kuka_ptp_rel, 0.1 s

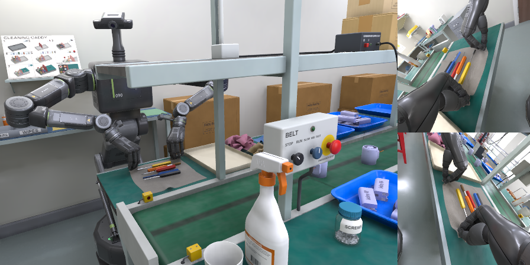R joints 73 51 -100 125 34 -46 48, 383 -91 16, 2 3 -100, 70 71 3, 0, tips 14 43 124, 21 50 125, 4 47 125, -13 47 122, -28 49 109. L joints 85 49 -114 125 31 -41 58, 385 99 16, 2 -2 -100, -71 70 -3, 0, tips 14 -43 125, 20 -50 125, 4 -46 125, -13 -47 122, -27 -49 109. Torso joints 246. Base. Camera 1483 -398 461, -83 48 -27, 51 86 -5

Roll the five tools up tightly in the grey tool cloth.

R: PTP_REL {A1 0.30, A2 0.07, A3 0.09, A4 0.15, A5 0.44, A6 -0.14, A7 -0.15}
L: PTP_REL {A1 0.32, A2 0.08, A3 0.06, A4 0.17, A5 0.46, A6 -0.09, A7 -0.20}
